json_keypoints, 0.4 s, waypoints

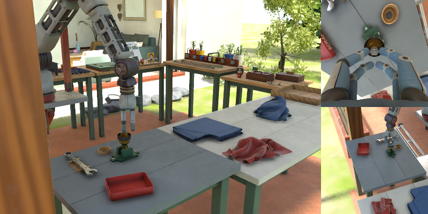R 681 193 133, 0 0 -100, -84 55 0, 22, tips 19 -19 147, 18 19 147, -18 9 144, -18 -9 144. Camera 1692 -491 590, -73 62 -29, 65 76 0
{"arm": {"points": [680.3, 192.8, 253.1, 698.2, 181.2, 133.2, 663.4, 204.1, 133.0], "thumb": [18.6, -19.1, 147.0], "index": [18.4, 18.6, 146.9], "middle": [-18.4, 9.5, 143.7], "ring": [-18.4, -9.2, 143.6]}}

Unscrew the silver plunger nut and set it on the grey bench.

{"arm": {"points": [688.1, 177.1, 253.1, 689.4, 153.6, 133.0, 688.5, 201.3, 133.1], "thumb": [18.6, -22.5, 147.0], "index": [18.4, 21.4, 146.8], "middle": [-18.4, 20.5, 146.3], "ring": [-18.4, -20.2, 146.2]}}
